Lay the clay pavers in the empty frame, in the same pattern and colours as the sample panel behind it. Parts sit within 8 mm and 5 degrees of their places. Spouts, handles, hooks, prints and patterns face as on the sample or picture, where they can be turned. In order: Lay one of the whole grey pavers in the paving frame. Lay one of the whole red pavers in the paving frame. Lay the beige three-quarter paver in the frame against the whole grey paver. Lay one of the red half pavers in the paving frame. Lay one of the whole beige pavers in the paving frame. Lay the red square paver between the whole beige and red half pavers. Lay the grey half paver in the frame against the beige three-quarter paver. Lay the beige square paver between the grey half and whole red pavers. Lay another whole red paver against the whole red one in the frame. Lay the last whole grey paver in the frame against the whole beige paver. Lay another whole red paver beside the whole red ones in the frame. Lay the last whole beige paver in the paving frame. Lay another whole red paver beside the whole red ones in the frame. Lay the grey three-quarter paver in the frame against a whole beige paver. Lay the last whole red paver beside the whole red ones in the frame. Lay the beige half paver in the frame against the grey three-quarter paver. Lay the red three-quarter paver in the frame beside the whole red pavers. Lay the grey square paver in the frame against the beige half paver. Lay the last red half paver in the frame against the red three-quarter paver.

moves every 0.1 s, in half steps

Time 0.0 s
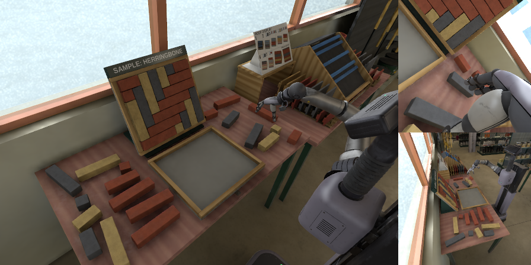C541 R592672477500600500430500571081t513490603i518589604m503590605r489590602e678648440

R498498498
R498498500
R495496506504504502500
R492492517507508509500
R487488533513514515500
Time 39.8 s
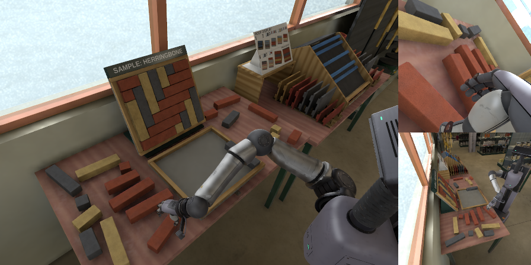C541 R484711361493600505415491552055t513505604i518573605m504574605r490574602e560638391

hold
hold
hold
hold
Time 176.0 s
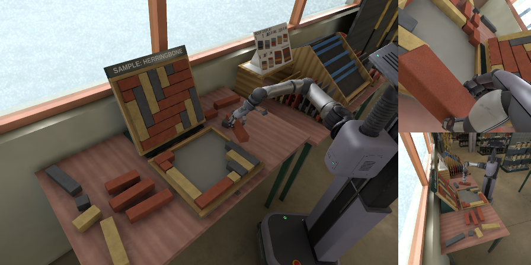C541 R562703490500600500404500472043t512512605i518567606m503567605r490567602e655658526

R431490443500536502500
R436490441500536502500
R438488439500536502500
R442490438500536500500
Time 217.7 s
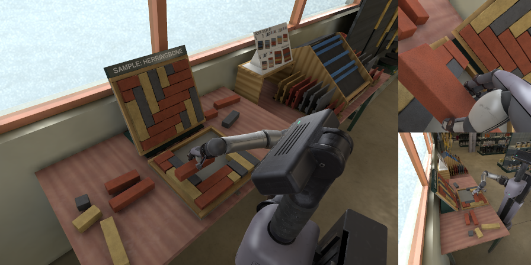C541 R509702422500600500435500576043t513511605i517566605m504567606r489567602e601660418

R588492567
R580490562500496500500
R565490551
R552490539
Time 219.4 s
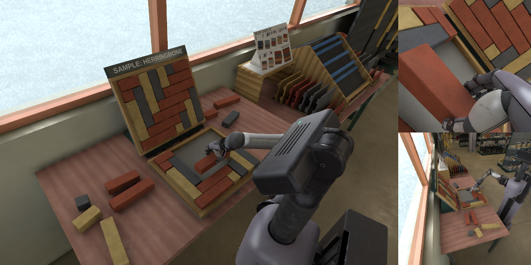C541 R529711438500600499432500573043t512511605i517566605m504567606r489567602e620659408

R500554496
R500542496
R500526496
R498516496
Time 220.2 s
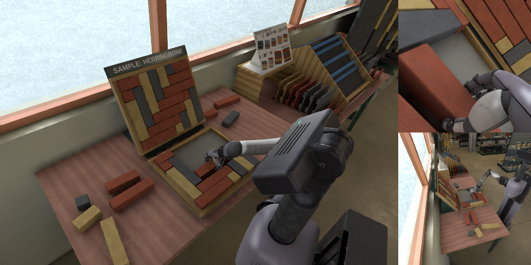C541 R529722438500600500432500573043t512511605i517566605m504567606r489567602e618660409

R500496498
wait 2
R500502498t499524495i500487498m500492498r501496499
Rt500508499i500496499m500497499r500499500
Rt500499500i500501500m500501500r500501500
R500502498500500500500t500498500i500502500m500502500r500502500
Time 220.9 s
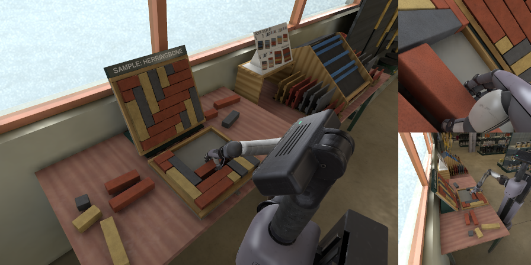C541 R529722438500600500432500573045t512510605i517567605m504567605r489567602e618660409

Rt500497500i500503500m500503500r500504500
R498500500498500498500t500497500i500504500m500504500r500505500
R496492502489500489500t500495500i500506500m500505500
R494482503478502478500t500498500i500503500m500503500
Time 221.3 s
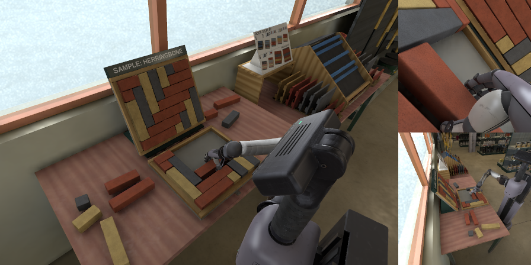C541 R529722438501600498432502573053t512506605i518572605m504571605r489572602e618660410

R496476502467502469500i500501500
R496476498463502466500t500501500
R503482488473500473500
R510488483484500484500t500501500
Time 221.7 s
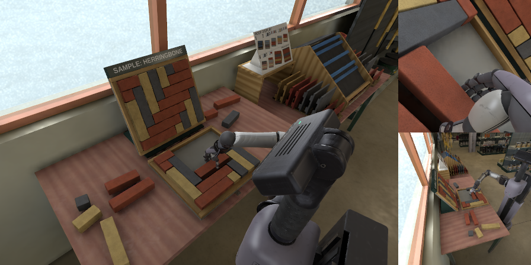C541 R530719437517597481435525572055t512505605i518573605m504573605r489573602e611660414

R516494480
R518496478m500499500
R516496480i500499500
R512498485
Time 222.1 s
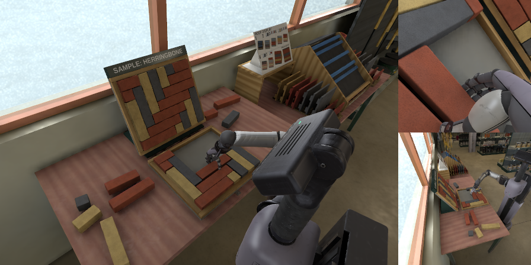C541 R532718434520596479436529571055t512506605i518573605m504573605r489573602e612660413

Ri500498500m500498500
hold
hold
Rm500498499
hold
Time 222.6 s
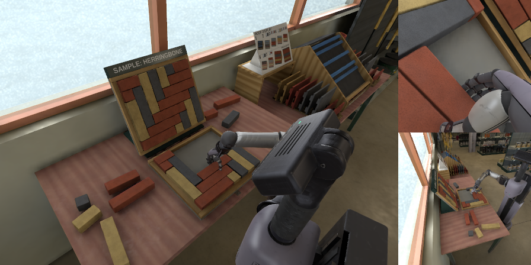C541 R533718434520596479436529571055t512506605i518573605m504573606r489573602e613660413

Ri500498500
R500496498t500496500i500503500m499503500r500505500
R496490502t500491500i500510500m499510500r500510500
R493482505t500491500i500512500m500512500
R491468507506500505500i500507500m500507500
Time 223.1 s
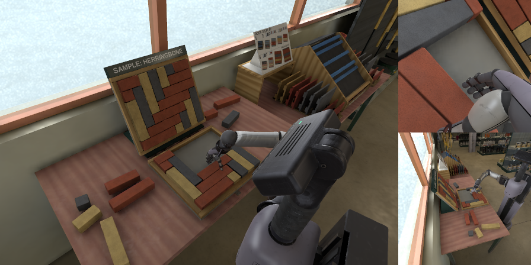C541 R533717434520596479436529571073t512497605i518583605m503583605r489582602e613660413

R492456503511500509500i500501500
R485454492511496511500
R474460481509492509500
R453470463505482507500
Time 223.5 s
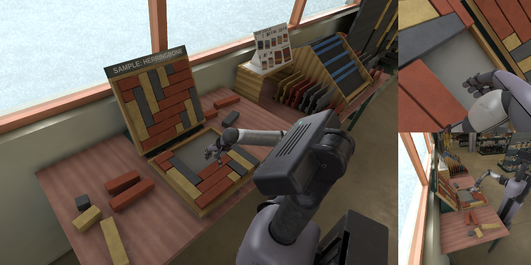C541 R530710433515598484433522571074t512496605i518582605m503583605r489583602e614659412

R433478447506474505500
R413484429505466507500
R398488415507462507500e426506535
R391492406507458509500
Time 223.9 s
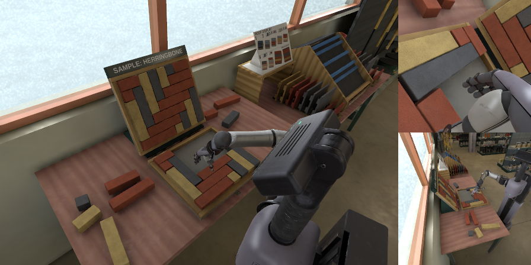C541 R517708423514598490421518558074t512496605i518582605m503583605r489583602e606659416

R387496402505456509500
R388498400505456511500
R388498398505454511500
R390500396505454511500
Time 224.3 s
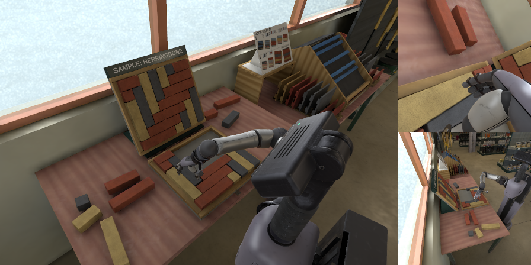C541 R499708408511599496408512538074t512496605i518582605m503583605r489583602e591660421

R390498396503454510500
R392500395503456512500
R394498395501456512500
R394500393501456512500
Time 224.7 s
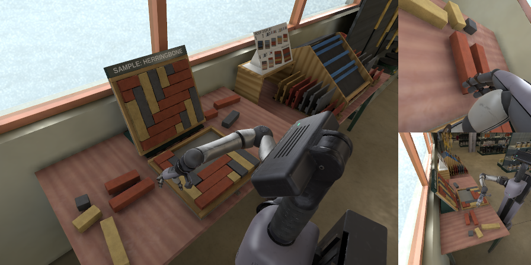C541 R482708393506600499401506515074t512496605i518582605m503583605r489583602e573659422

R396498393501454512500
R396498391501454510500
R396498391499454508500
R397498389499456506500
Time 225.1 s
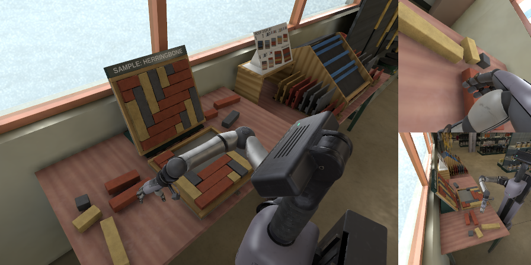C541 R465708376501600500401501490074t512496605i518582605m503583605r489583602e554658419

R399500389500456504500
R399500387500456502500
R403502388500456502500
R406506392500458502500
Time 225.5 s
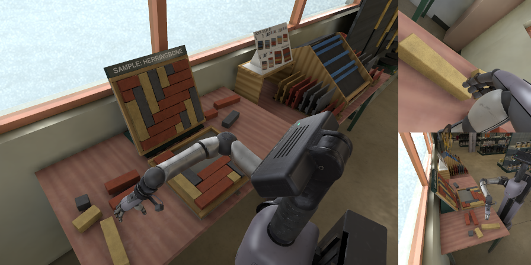C541 R449708359501600500406501467074t512496605i518582605m503583605r489583602e536657409

R416510399500460502500
R430512415500468502500
R445512430500474502500
R463510452500482502500
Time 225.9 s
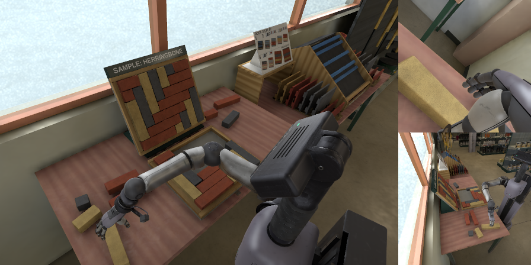C541 R438710346500600500413500451074t512496605i518582605m503583605r489583602e523659397

R479506472
R489504485500494500500
hold
hold
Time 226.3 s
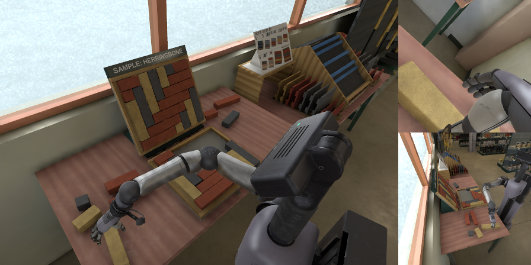C541 R436711344500600500415500447074t512496605i518582605m503583605r489583602e520661393

hold
hold
R502512500t500504500i500496500m500495500r500496500
R502526500t500508500i500492500m500493500r500495500
R504542500t500508501i500496500m500497500r500495500
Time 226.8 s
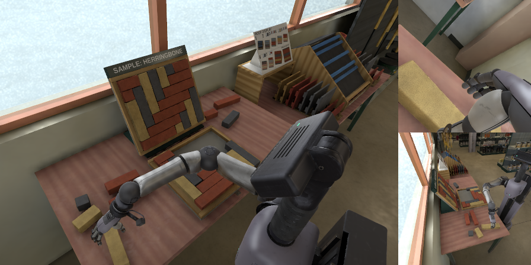C541 R436713344500600500415500447066t512500605i518578606m503579605r489580602e520661393

R502552500t500501500m500497500
R502554498t500503500i500496500m500495500r500495500
R502552498t500501499i500496500
R502540498i500496500
